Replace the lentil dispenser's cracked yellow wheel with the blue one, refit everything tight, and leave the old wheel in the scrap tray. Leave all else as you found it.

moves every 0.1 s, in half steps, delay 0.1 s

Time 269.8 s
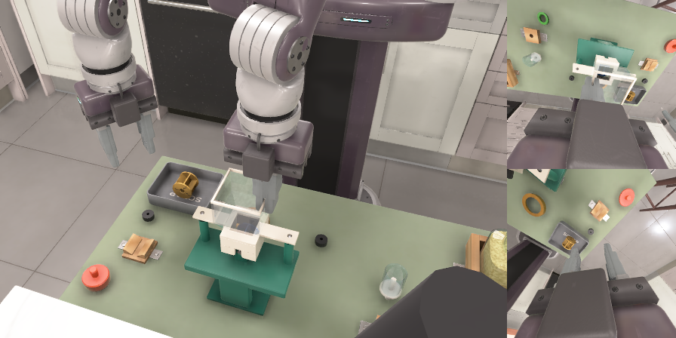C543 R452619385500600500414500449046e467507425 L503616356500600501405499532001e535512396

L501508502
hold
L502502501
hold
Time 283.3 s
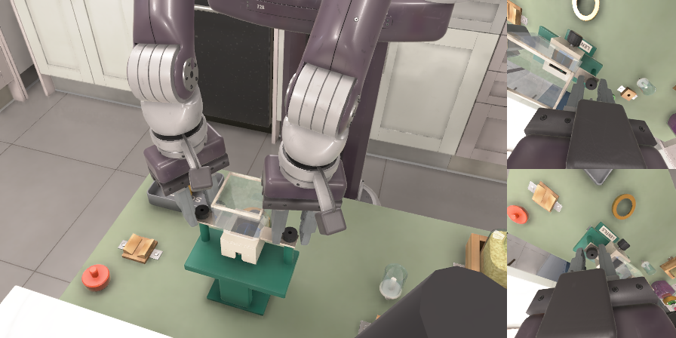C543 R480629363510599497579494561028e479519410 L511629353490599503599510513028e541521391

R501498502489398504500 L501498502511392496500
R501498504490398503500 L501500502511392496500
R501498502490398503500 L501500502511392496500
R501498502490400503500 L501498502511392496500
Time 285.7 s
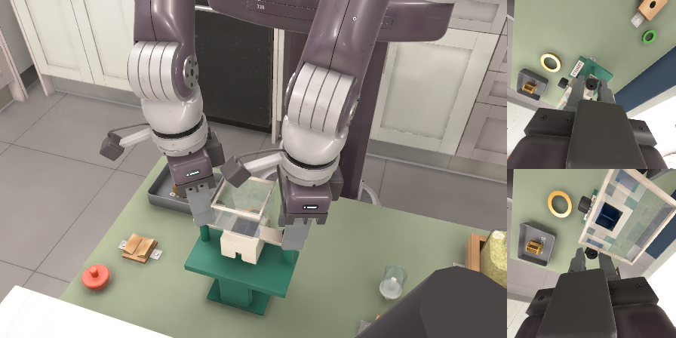C543 R480629364510599497539493408028e479520412 L511629353490599504518506402028e540519389

R501498502490412503500 L501496502508404498500
R501496502492428502500 L501496502508422498500
R501496502496456501500 L501498502506454498500
R501498502498484501500
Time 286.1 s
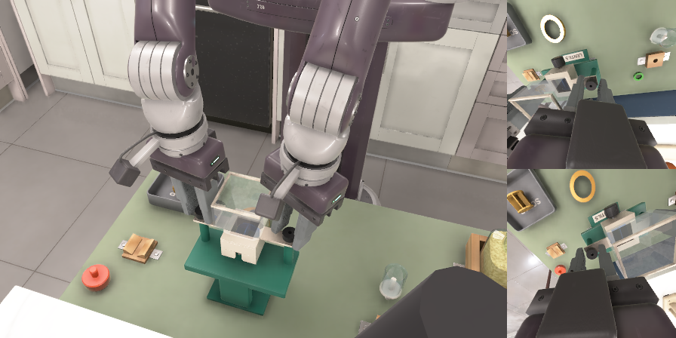C543 R480629364510599497586489450028e479520412 L511629353489599504576510436028e540519389

hold
hold
hold
hold
hold
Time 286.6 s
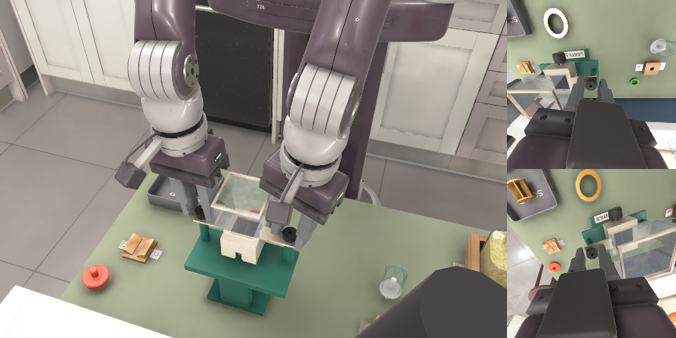C543 R480629364510599496589489456028e479520412 L511629353490599504581511442028e540519389

R499498502
hold
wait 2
R501500502500506500485 L501498502498506501485
R501500502502520499500 L501498502498518501500
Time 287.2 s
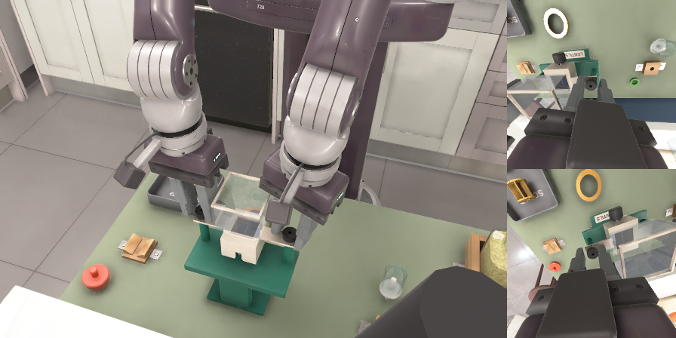C543 R480629364510599496589489456028e479520412 L511629353490599504581511442028e540519389

R501498502506552498500 L501500502494552502500
R499498504510586497500 L501500502490586503500
R499500504511604496500 L501500502489604504500
R499500504511608496500 L501500502489608504490
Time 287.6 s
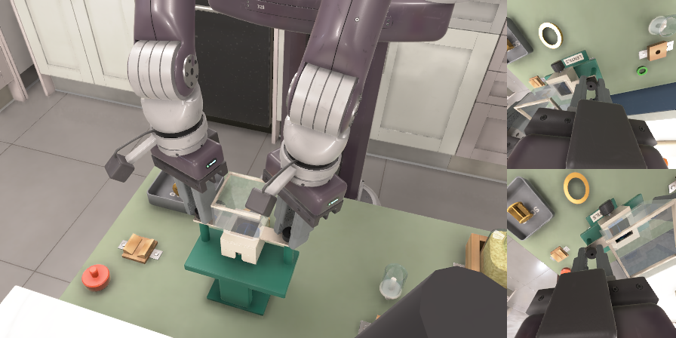C543 R480629364510599496568490427020e479520412 L511629353490599504555509417020e540519389

R499500504511608496490 L501500502489608504500
R499500504514608498500 L501500504489606504500
R499500504514608498500 L501498504489606504500
R499500504513608496500 L499498504489608504500
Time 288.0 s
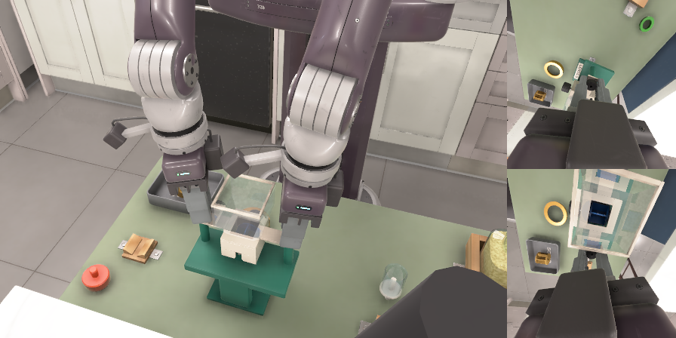C543 R480629364510599495496496400020e479519412 L511629353490599504480502402020e541519389

R499500504511608496500 L499498504489608505500
R499498504513602496500 L499498504489602505500
R499498504511578495500 L502498506489578505500
R499498504507552496500 L502498506493552504500
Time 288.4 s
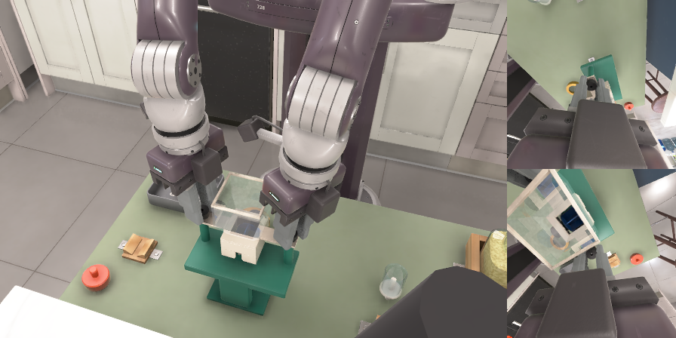C543 R480629364509599495428503431020e480519412 L511629353490599505418495444020e541520389

R499498504505538496500 L502498506495540504500
R499498504506536498500 L502498506495536504500
R499498504505536496500 L502498506495536504500
R499498504507540496500 L502498506495540504500
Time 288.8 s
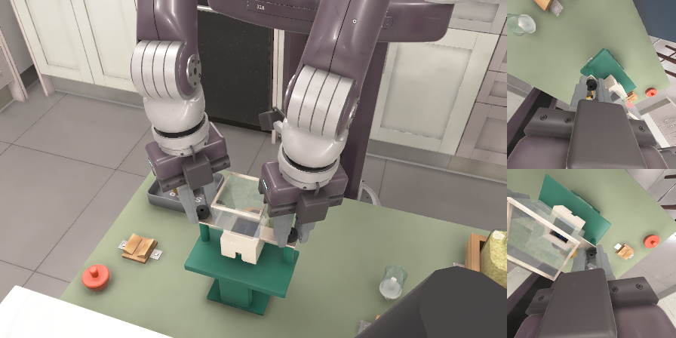C543 R480629364509600495409506459020e480519412 L511629353490599504404492474020e541520390

R499498504509564495500 L502498506493564504500
R499498504511590495500 L502498508491590505500
R500498506511604495500 L502498508492604507500
R500498506510606493500 L504498507492608507500
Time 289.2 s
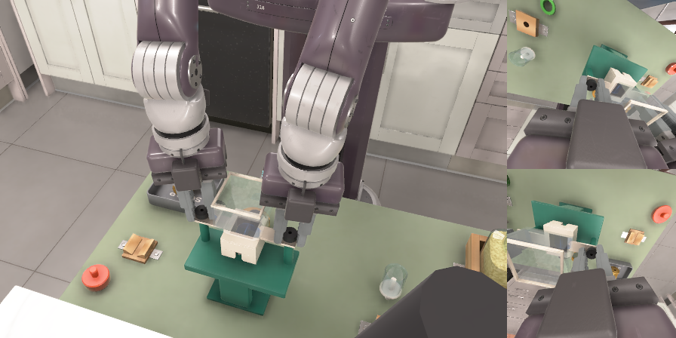C543 R480629364509600496400509504020e480519411 L511629353491600503403490520020e540520390

R502498506510608493500 L504498507491608505500
R502498506511608495500 L504498507491608505500
R502498506511608495500 L504498507490606503500
R502500506511608496500 L506498505489606504500
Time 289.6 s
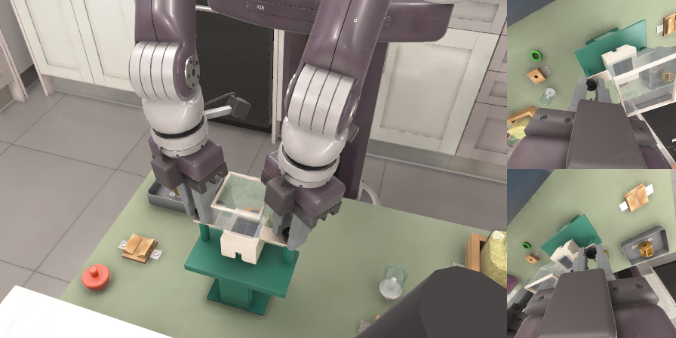C543 R480629364510599496433509574020e479518411 L510629353489599504446491584020e541520390

R502500506511606496500 L506498505489608504500
R502500506513606496500 L506498505488608502500
R502500506513608496500 L506498505488608502500
R502500506513608496500 L505498503489606504500
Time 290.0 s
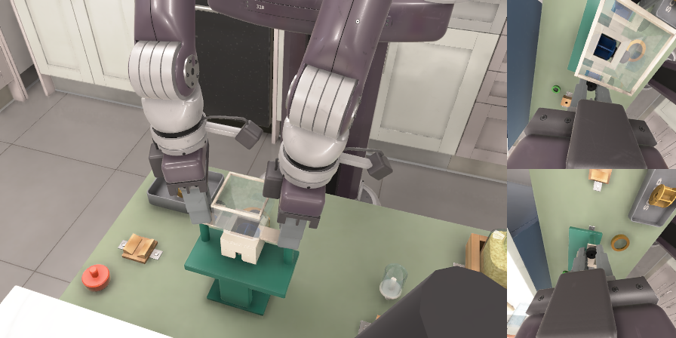C543 R480629364510599496505504600020e479518411 L510629353489599504521498598020e541521391

R502500506513606496500 L505498503487606504500
R502500506513606496500 L505498503487608504500
R502500506513608496500 L505498503487608504500
R502500506513606494500 L503498503487606506500
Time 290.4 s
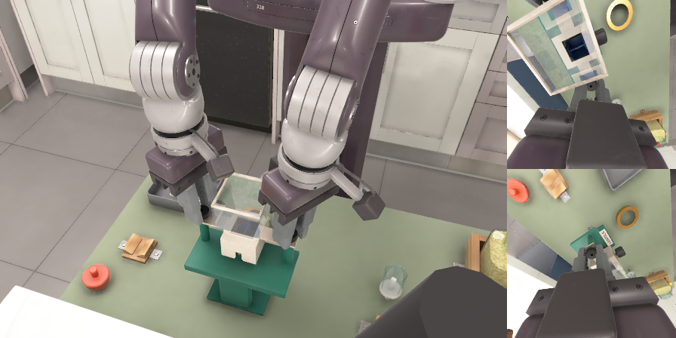C543 R480629364509599495574496567020e479518410 L510629353490599505584505554020e541521391

R501500504513594494500 L503498503487594506500
R501500504511578495500 L503498503489578505500
R501500504505546494500 L503496503495546506500
R501500504501516496500
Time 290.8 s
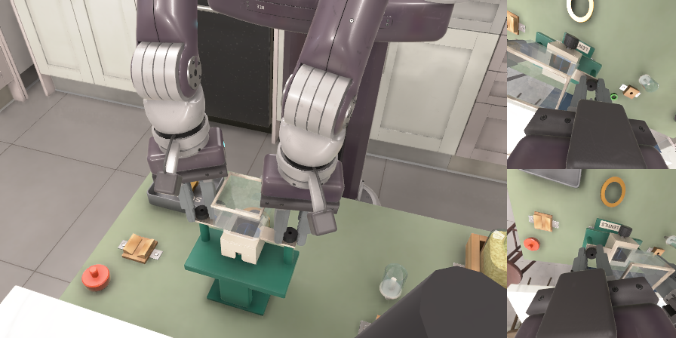C543 R480629364509600497600491505020e480518410 L511629353491600503599509489020e541521392

hold
hold
R501498502500500500500 L501498502500500500500
hold
hold
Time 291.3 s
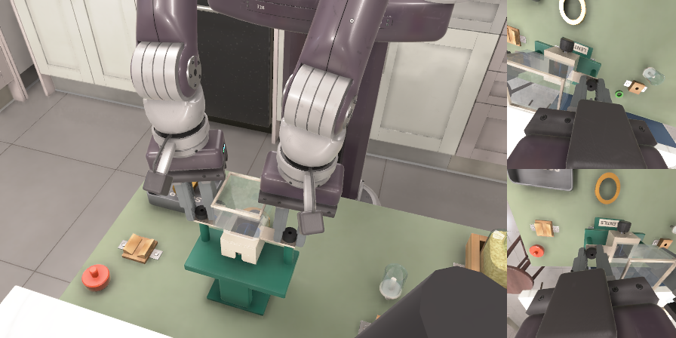C543 R480629364509600496600491497020e479518410 L511629353491600504598509481020e541522391

hold
R501498502500500500500 L501498502500500500500
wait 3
R501498504499492498510 L501498502501492502510
R501500504499480498508 L502498501502480501508
R501498504496446499500 L502496501504446501500
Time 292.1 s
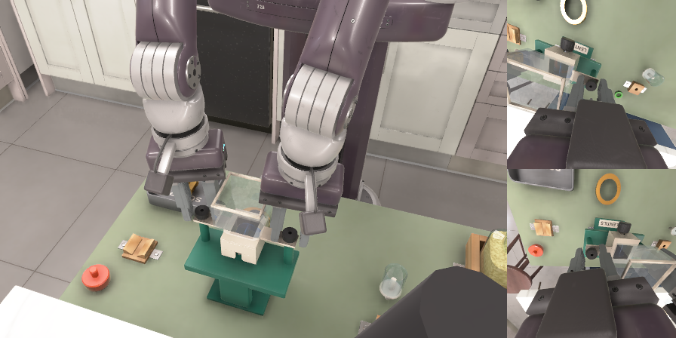C543 R480629364510599496600490501030e479518410 L511629353491599504598510485030e541522391

R501498502492414500500 L502498501508414498500
R501498502489396504500 L501498502510396497500
R501498502489392504500 L501498502511394496500
R501498502489392504500 L501498502511394496500
